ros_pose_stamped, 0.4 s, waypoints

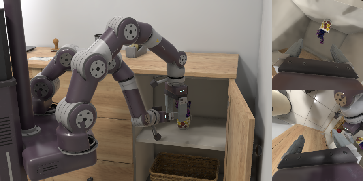R 486 -122 678, 0 0 -100, 10 99 0, 94. L 590 80 581, 89 39 -25, -45 87 -23, 94. Camera -266 -1209 1191, 45 84 -30, 88 -48 -2
right_pose: {position: {x: 0.4865, y: -0.1223, z: 0.6780}, orientation: {x: 0.050, y: 0.999, z: -0.001, w: 0.000}}
right_gripper: {position: 0.0940}
left_pose: {position: {x: 0.5903, y: 0.0802, z: 0.5812}, orientation: {x: -0.253, y: 0.748, z: 0.056, w: 0.610}}
left_gripper: {position: 0.0940}

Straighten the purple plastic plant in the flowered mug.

finished: true
